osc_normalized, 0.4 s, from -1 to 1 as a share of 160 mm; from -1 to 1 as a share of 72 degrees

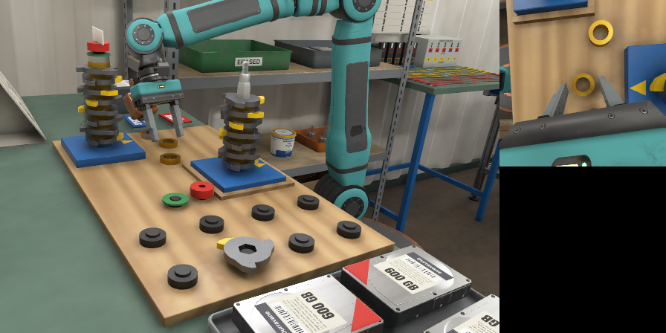R 625 82 902, -17 42 -89, 93 37 -1, 58. Camera 833 1107 1255, -35 -86 -38, -93 35 8

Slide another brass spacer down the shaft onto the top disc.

[-0.001, 0.003, -0.033, 0.000, 0.000, 0.000, 0.44]
